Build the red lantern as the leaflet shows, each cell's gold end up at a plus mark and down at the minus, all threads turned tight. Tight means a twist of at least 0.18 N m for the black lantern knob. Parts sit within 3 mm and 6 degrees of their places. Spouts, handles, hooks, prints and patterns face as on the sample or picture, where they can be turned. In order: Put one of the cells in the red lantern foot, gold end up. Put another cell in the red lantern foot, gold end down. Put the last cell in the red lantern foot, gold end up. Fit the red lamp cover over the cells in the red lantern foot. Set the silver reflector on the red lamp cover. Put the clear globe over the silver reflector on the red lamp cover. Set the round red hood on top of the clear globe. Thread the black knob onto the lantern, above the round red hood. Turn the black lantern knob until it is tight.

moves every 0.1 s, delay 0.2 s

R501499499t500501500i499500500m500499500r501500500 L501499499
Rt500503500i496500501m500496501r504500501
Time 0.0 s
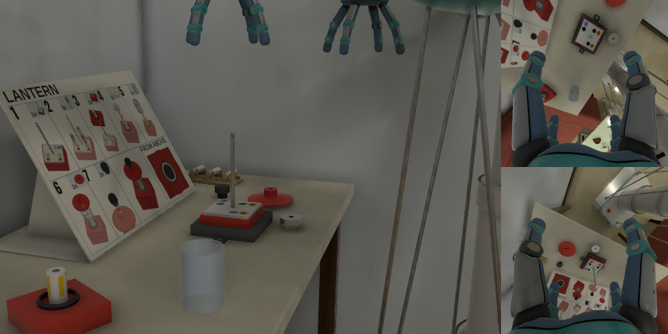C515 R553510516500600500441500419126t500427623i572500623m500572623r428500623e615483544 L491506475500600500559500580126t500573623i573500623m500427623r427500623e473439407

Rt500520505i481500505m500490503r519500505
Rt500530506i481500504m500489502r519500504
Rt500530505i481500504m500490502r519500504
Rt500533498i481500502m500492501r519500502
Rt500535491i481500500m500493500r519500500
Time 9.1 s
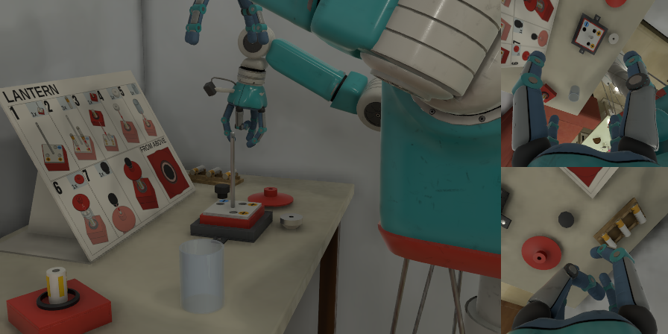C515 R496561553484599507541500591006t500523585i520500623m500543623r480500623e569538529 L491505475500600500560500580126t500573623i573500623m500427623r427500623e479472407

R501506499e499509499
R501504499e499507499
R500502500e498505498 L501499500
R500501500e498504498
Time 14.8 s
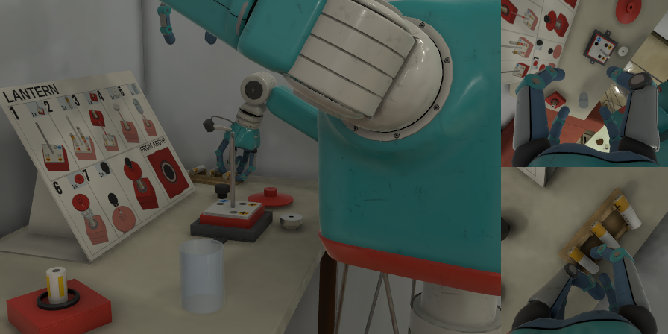C515 R490584570470595514543501590006t500523585i520500623m500543623r480500623e569563538 L477505486500600500560500580081t500549623i546500623m500454623r454500623e465474419

hold
Ri492500501r508500501
hold
Ri492500500r508500500
Ri492500499r508500499
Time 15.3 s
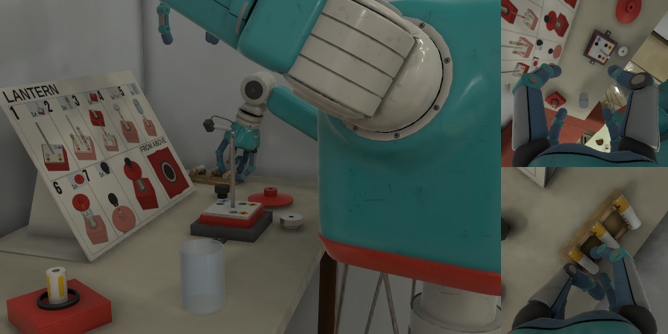C515 R490584570470594514543501590006t500523585i518500624m500543623r482500624e569563538 L477505486500600500560500580087t500550623i550500623m500450623r450500623e465474419

hold
Ri491500498r505500499
Ri489500497r508500498
Ri487500495r510500496
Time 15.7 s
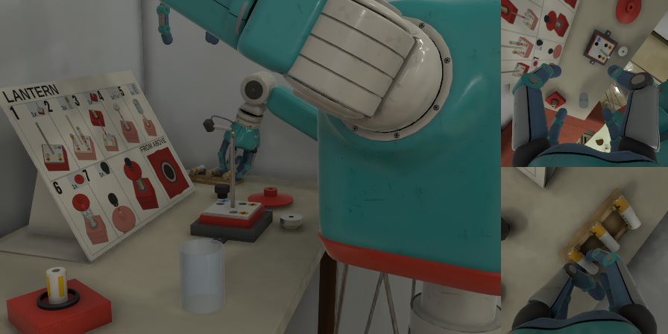C515 R490584570470594514543501590006t500523585i513500625m500543623r488500624e569563538 L477505486500600500560500580087t500550623i550500623m500450623r450500623e465474419

Ri485500492r513500494
Rr515500492
Rr516500491
hold
R501497499 L502499500500499500500t500495500i496500500m500504500r504500500
R501488499 L506503500500493498500t500487500i488500500m500512500r512500500e500498498
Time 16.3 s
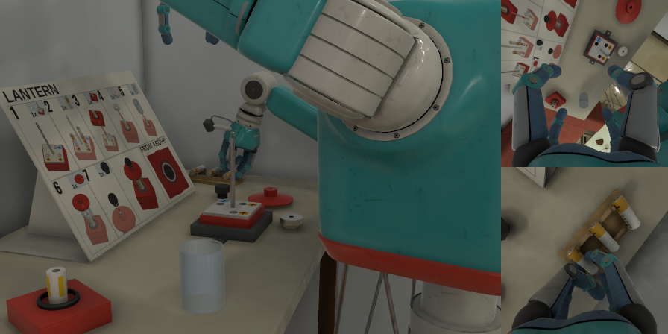C515 R490584570470594514543501590006t500523585i511500625m500543623r489500625e569563539 L477505486500600500560500580087t500550623i550500623m500450623r450500623e465474419

R501477497499500501500 L511507501501486495500e500495496
R506469488494501504500 L516511502502477492500t500488500i488500500m500512500r512500500
R512468476489502508500 L521515503502471489500t500488500i488500500m500512500r512500500
R518477465484503512500e516517494 L523517504502468488500t500488500i488500500m500512500r512500500
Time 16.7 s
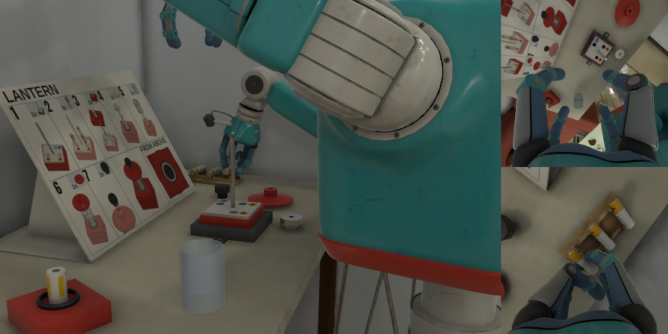C515 R490579569470594513543502590006t500523585i511500625m500543623r490500624e568561539 L479507487504600501551497586068t500540623i542500623m500458623r458500623e465473418

R522486459480504514500e528523495 L524517504502467488500t500489500i487500500m500513500r513500500
R524490456478504515500e536524496 L524517504502467488500t500495500i494500500m500506500r506500500
R524491454477504515500e540524494 L524517503501467488500t500497500i494500500m500506500r506500500e490512493
R524491454477504515500e542522493 L524517503500468487500t500495498i493500497m500507497r507500497e491512494
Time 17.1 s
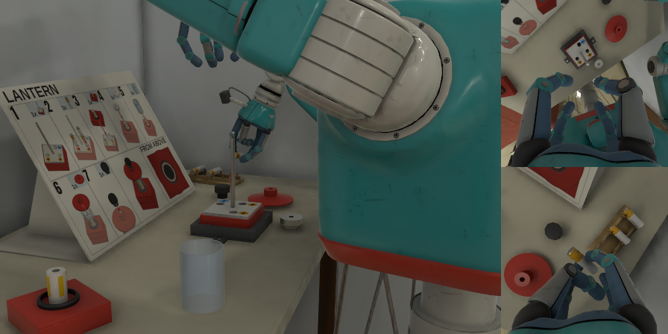C515 R498569553453588491544532584006t500523585i511500625m500543623r490500624e578570537 L490515489520597510501489599038t500525623i527500624m500473624r473500624e461477415

R524491453476503514500e539524485 L524518504498468485500t500499500i497500500m500503500r503500500e493510495
R524491454476501513500e530526472 L524517504496469484500i499500500m500501500
R523491454475500512500 L524517504495470483500r499500501
R523491454475500511500 L523518503494471482500
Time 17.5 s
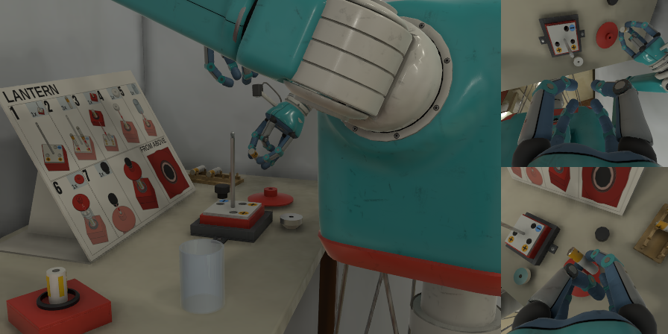C515 R508566533435569467538566565006t500523585i511500625m500543623r490500624e594580530 L500523491532592521453496588030t500522623i522500623m500478623r478500623e458482413

R523491454475500511500 L524518503493471481500
R522492455476499511500 L524517504493471481500
R521492456477499510500 L524518504493471481500
R517493465481499508500 L523520504493473482500
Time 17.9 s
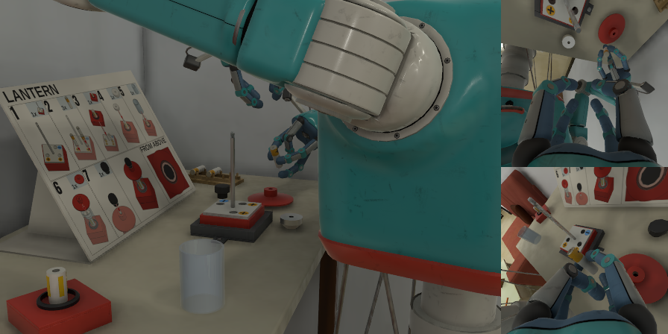C515 R518562513426541447524590535006t500523585i511500625m500543623r490500624e603590508 L510531493545584530422520560032t500523623i522500623m500478623r478500623e456486412

R513495475486499506500 L522522503494475483500
R507497487492499503500 L516525503496484489500
L509524503498493495500
L503515502
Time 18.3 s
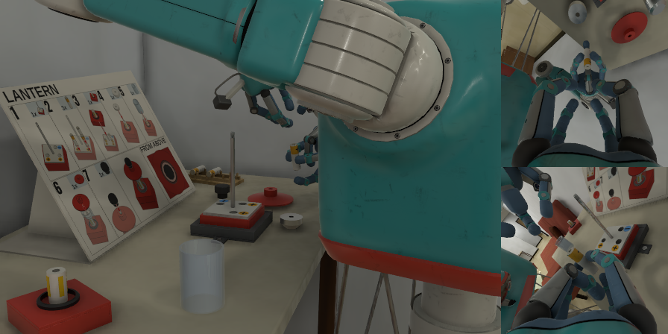C515 R524559500423518439514598511006t500523585i511500625m500543623r490500624e609593493 L520541496552575541415545525032t500523623i522500623m500478623r478500623e456489414

hold
hold
hold
hold
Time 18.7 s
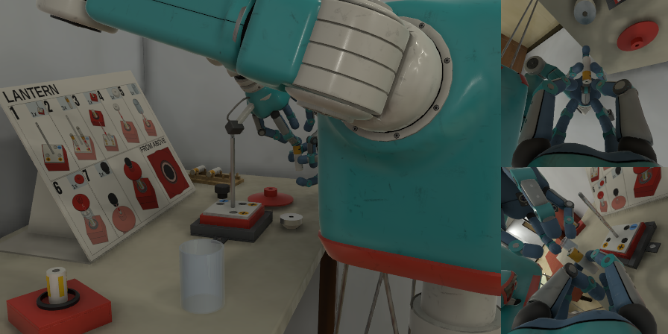C515 R524559499423517438514598511006t500523585i511500625m500543623r490500624e609593493 L521546496552574542415548522032t500523623i522500623m500478623r478500623e456490415

hold
L500499500
R500499500
hold
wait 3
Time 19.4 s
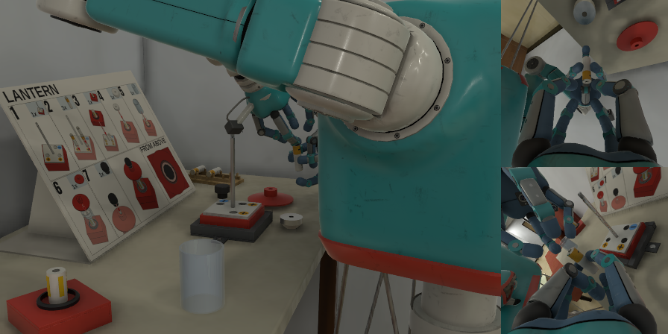C515 R524559499423517438514598511006t500523585i511500625m500543623r490500624e609593493 L521546496552574542415547522032t500523623i522500623m500478623r478500623e456490415

L501506502t500495500i495500500m500505500r505500500
L502513505501500499500
L502516505t500495500i495500500m500505500r505500500
L502514502t500495500i495500500m500505500r506500500
L502509501t500495500i495500500m500505500r505500500
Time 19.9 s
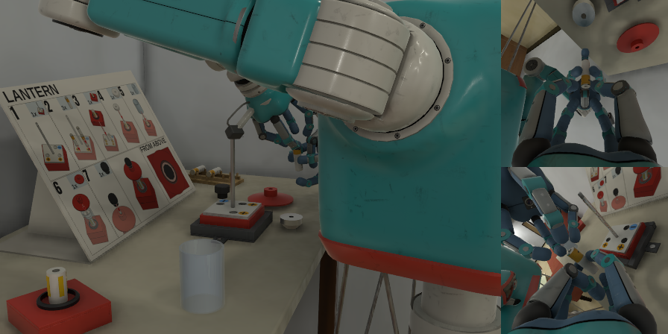C515 R524559499423517438514598511006t500523585i511500625m500543623r490500624e609593493 L521549498553574542415548522026t500519623i520500623m500480623r480500623e456492416

Lt500495500i495500500m500505500r506500500
Lt500495500i495500500m500505500r506500500
Lt500500499i500500499m500506500r506500500
Lt500497498i496500498m500504498r504500498
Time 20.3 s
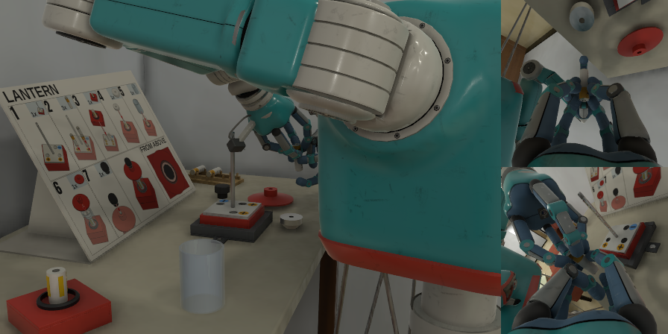C515 R524559499423517438514598511006t500523585i511500625m500543623r490500624e609593493 L521554498553574542415548522015t500514624i515500624m500486624r487500624e456495418

Lt500494497i491500495m500508495r508500495
L501499499t500492497i488500495m500509494r509500494
hold
hold
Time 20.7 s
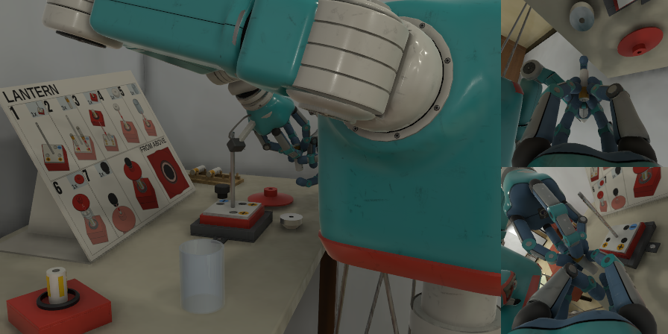C515 R524559499423517438514598511006t500523585i511500625m500543623r490500624e609593493 L521554498553574542415548522012t500513623i514500623m500488623r489500623e456495418

hold
Ri508500500r492500500
hold
Rr492500500
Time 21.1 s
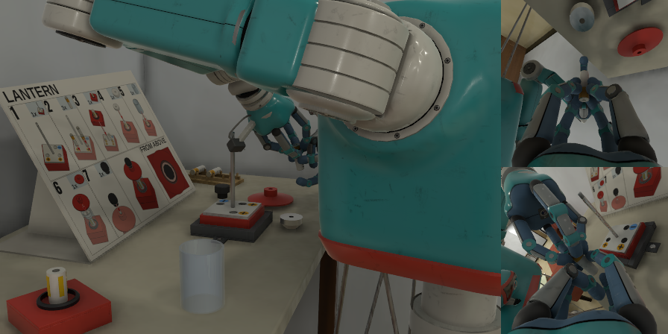C515 R524559499423517438514598511006t500523585i511500625m500543623r490500624e609593493 L521554498553574542415548523011t500513623i514500623m500488623r489500623e456495417

Ri507500500r491500500 L501499500
Ri503500499r496500500
hold
Li489501494m501507496r507501496
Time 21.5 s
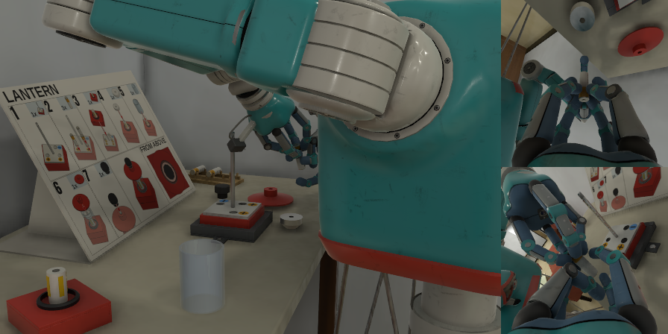C515 R524559499423517438514598511006t500523585i519500625m500543623r481500624e609593493 L522554498553574542415548523011t500512623i514500623m500488622r489500623e456495418

Rr500500499 Li489501494m501507496r507501496
Lt500493496i489501494m501507496r507501496
Li489501495m501507497r507501497
Li489501495m501507497r507501497
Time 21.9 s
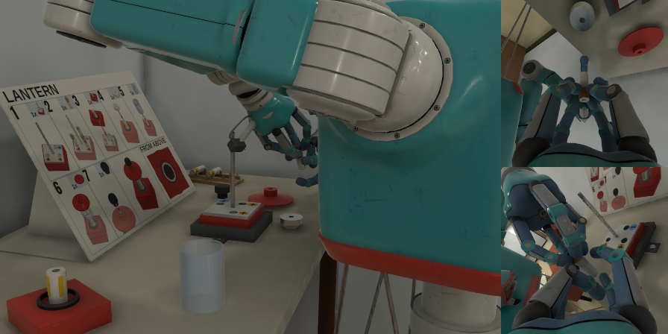C515 R524559499423517438514598511006t500523585i520500624m500543623r480500623e609593493 L522554498553574542415548523011t500512623i513500623m500488622r489500622e456495418

Li489501495m501507497r507501497
R502498501 L499499498i489501495m502508497r507501497
R509496507 L491500492500501501500i489501495m502508497r507501497
R515492516501500501500e504499511 L484499488501505503500i489501495m502508497r507501497
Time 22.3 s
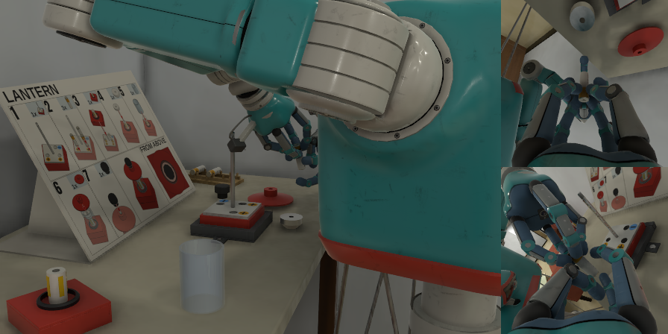C515 R524559500423517438514598511006t500523585i520500624m500543623r480500623e609593493 L521554498553574542415548523011t500512623i513500623m500488623r489500623e456495417

R505483525504499502500e491497528 L486492493503515508500i489501494m502508496r507501496
R489477532509498503500e477493545 L492486500504524513500i489501494m502508496r507501496
R474487537518494505500e470487552 L495482505504529516500i488501494m502508496r507501497
R465502538526491508500e471484548 L496481506505530516500i489501494m502507496r507501497
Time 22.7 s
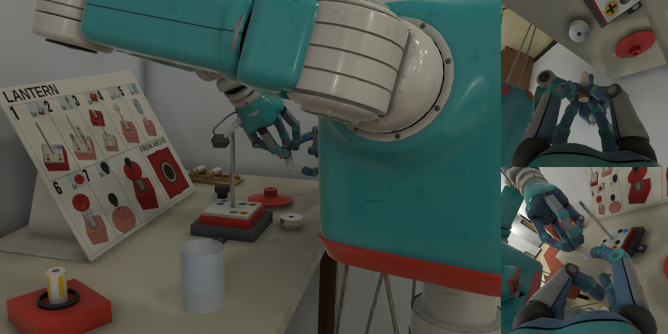C515 R525553509424520438511598518006t500523585i520500624m500543623r480500623e605591505 L516551495552578534417537541011t500512623i513500623m500488623r489500623e454496415

R463512536531490510500 L496480505505530516500i489501494m502507496r507501497
R463517536532490510500 L496481505505530516500i489501494m502507496r507501496
R464518536533490510500 L497480505506531516500i488501495m502507497r507501497
R465518536533490510500 L497481505505531516500i488501495m502507497r507501497
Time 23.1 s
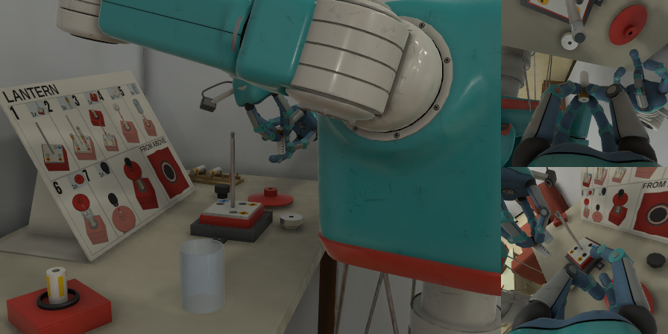C515 R510557525429536439493582556006t500523585i520500624m500543623r480500623e594583524 L514544497544588518437516576011t500512623i513500623m500488622r489500623e460493422

R465518536533489510500 L497481505505530517500i488501494m502507497r507501497
R465518535532489510500 L497483505505530516500i488501494m502507497r507501497
R465517535533489511500 L496487504504532514500i488501493m502508496r507501496
R467516534533489510500 L496493504502532512500i488501493m502508496r507501496
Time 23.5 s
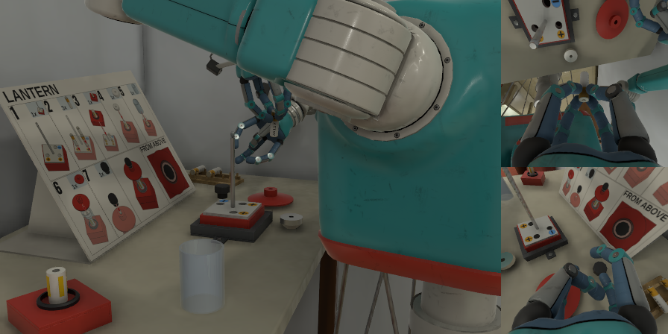C515 R494566541431552449472546584006t500523585i520500624m500543623r480500623e586574536 L512537499528596509476498597011t500512623i513500623m500488623r489500623e467487429

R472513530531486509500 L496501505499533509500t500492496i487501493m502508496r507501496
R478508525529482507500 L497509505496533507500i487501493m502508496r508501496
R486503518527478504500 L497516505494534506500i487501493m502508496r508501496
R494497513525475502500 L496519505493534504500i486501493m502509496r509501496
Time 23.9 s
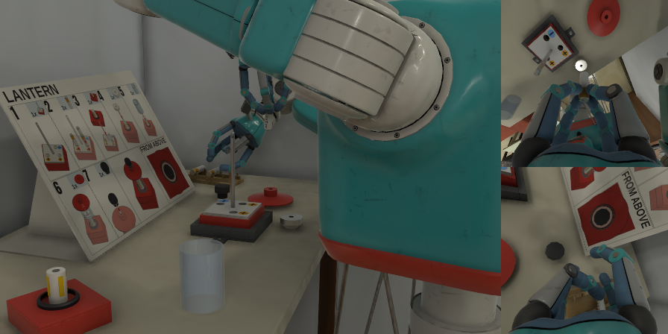C515 R482572555433563460450501586006t500523585i520500624m500543623r480500623e578564543 L510537501516599497524499597011t500512623i513500623m500488623r489500622e474487436

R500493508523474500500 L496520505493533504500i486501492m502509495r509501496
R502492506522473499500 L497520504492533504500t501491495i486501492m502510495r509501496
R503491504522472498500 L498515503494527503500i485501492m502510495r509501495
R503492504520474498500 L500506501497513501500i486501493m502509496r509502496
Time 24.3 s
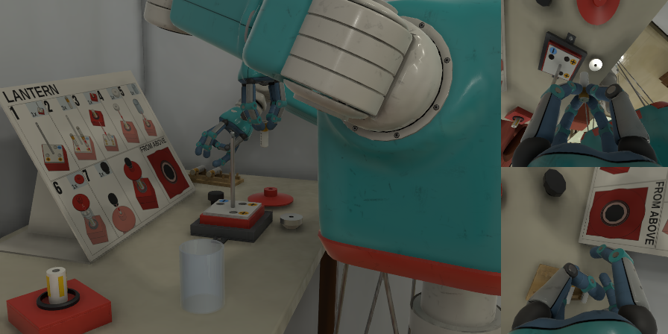C515 R480571559445574462425477562006t500523585i520500624m500543623r480500623e573555548 L507545503506598483563510577011t500512623i513500623m500488622r489500623e480492443

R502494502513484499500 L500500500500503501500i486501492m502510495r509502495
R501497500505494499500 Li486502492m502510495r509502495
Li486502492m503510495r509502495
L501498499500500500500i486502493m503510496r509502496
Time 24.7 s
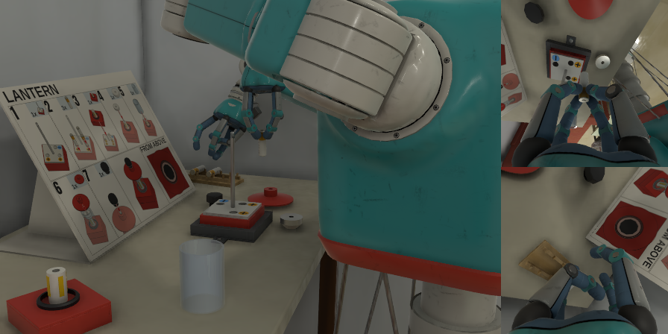C515 R481569561458584466410467530006t500523585i520500624m500543623r480500623e568546551 L507548504500598478575514565010t500512623i513500623m500488623r489500622e485494447

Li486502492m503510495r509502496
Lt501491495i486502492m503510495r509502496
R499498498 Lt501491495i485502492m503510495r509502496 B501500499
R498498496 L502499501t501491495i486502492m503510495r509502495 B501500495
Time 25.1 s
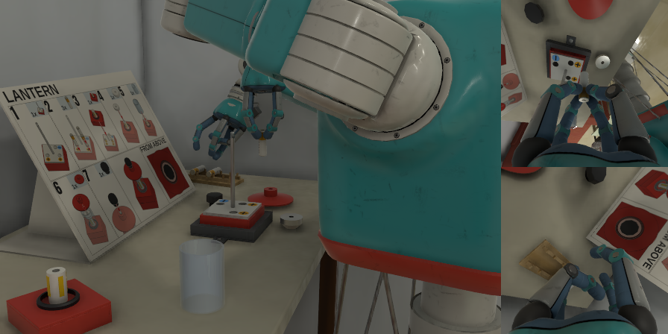C515 R481569561458584466410468530006t500523585i520500624m500543623r480500623e568546551 L507548504500598478575514565010t500512623i513500623m500488623r489500623e485494446

R497499495500499500500 L503499502500501500500t501491495i486502492m503510495r509502495 B502500489
R499499495 L507499503500502500500t501491495i486502492m503509495r509502495 B502500483
R499498495500499501500 L508498504500503500500t501491495i486502492m503509495r508502496 B503499481
R497498493500498501500 L506498504i486502492m503509495r508502496 B503498482
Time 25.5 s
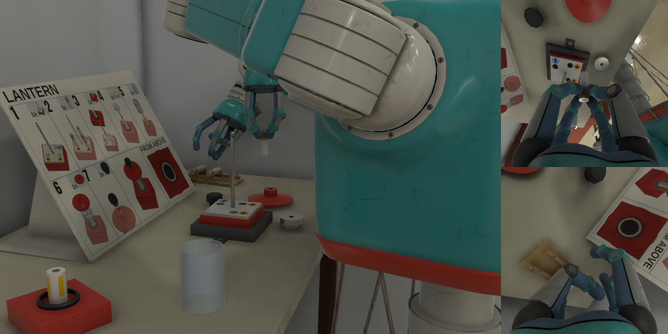C515 R483569561458584466411468531006t500523585i520500624m500543623r480500623e569546551 L509548506500598478578514562010t500512623i513500623m500488623r489500623e486494450

R493498492500498500500 Li486502492m503509495r508502496 B503498485
R501498499500500500500 L501499499500500500500i486502492m503509495r508502496 B500500501
R500498499 L501498499i486502492m503509495r508502496
Lt501491495i486502492m503509495r508502496
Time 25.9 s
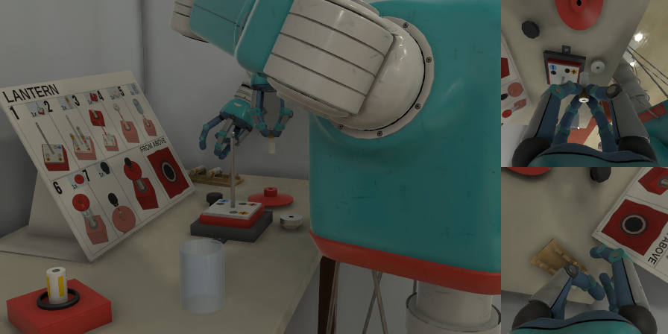C515 R485569562457584467411467533006t500523585i520500624m500543623r480500623e571546551 L511548508499598478579514559010t500512623i513500623m500488622r489500623e487495452

L501499499t501491495i486502492m503509495r508502496
Lt501491495i486502492m503509496r508502496
L501499499t501491495i486502492m503509496r508502496
Lt501491495i486502492m503509496r508502496
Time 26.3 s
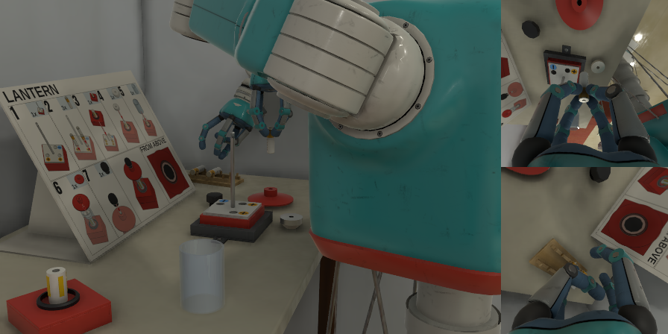C515 R484569562457584467411467533006t500523585i520500624m500543623r480500623e571546550 L511548508499598478579514559010t500512623i513500623m500488622r489500623e487495452

Lt501491495i486502492m503509495r508502496
Lt501491495i486502492m503509495r508502496
Lt501491495i486502492m503509495r508502496
Li486502492m503509496r508502496 B500500500
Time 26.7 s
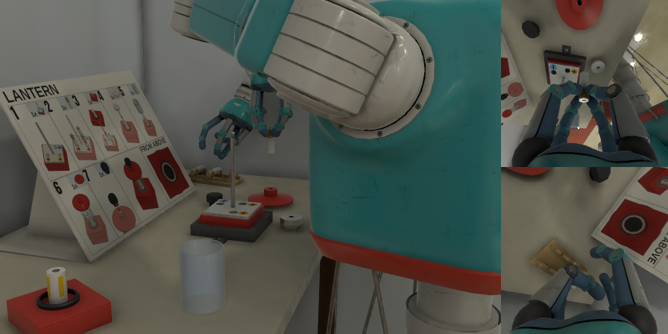C515 R484569563457584467411467533006t500523585i520500624m500543623r480500623e571546551 L511548508499598478579514559010t500512623i513500623m500488622r489500623e487495452

Lt501491495i486502492m503509496r508502496
Lt501491495i486502492m503509496r508502496
Li486502493m503509496r508502497
Li486502493m503509496r508502497
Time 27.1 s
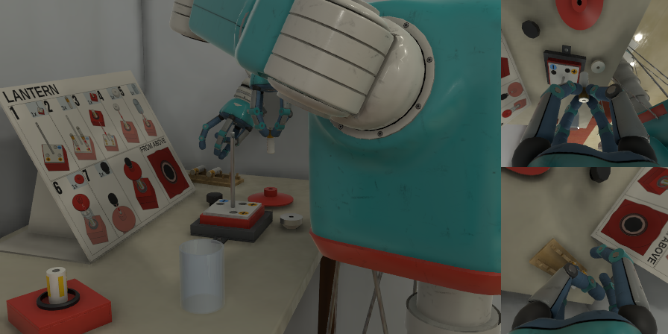C515 R484569563457584467411467533006t500523585i520500624m500543623r480500623e571546551 L511548508499598478579514559010t500512623i513500623m500488622r489500623e487495452

R501498500501499500500 L502499497500502500500t501491495i485502492m503509495r508502496
R500498500505495500500 L506502490500507501500t501491495i484502491m503510495r508502495
R500498501510489501500 L508506482499513502500t501490495i484502491m503510495r508502495
R500498502516483501500 L507511475499521503500t501491495i485502492m503509496r508502496
